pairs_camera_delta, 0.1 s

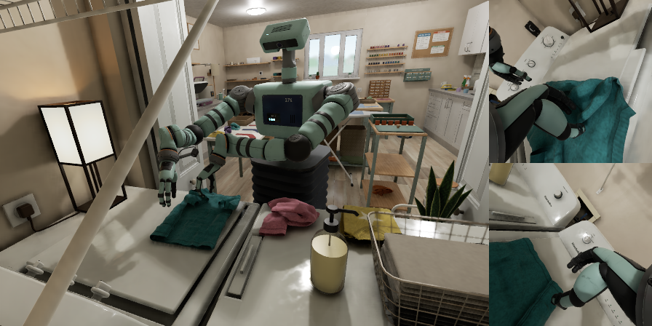R -225 109 723, 2 98 22, -1 22 -98, 53, tips 13 6 104, 18 72 106, 3 72 105. L -147 113 919, 3 95 32, 70 -24 67, 28, tips 13 -19 104, 18 -59 105, 3 -60 106. Base. Camera 470, -6 -93 -35

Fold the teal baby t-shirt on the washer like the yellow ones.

R: position x=+0 y=+0 z=+0 grip=-1 thumb thumb_x=+0 thumb_y=+0 thumb_z=+0 index index_x=+0 index_y=+0 index_z=+0 middle middle_x=+0 middle_y=+0 middle_z=+0 | L: position x=-1 y=+2 z=+2 grip=+1 thumb thumb_x=+0 thumb_y=+0 thumb_z=+0 index index_x=+0 index_y=+0 index_z=+0 middle middle_x=+0 middle_y=+0 middle_z=+0 | base forward=+0 left=+0 turn_left=+0.0
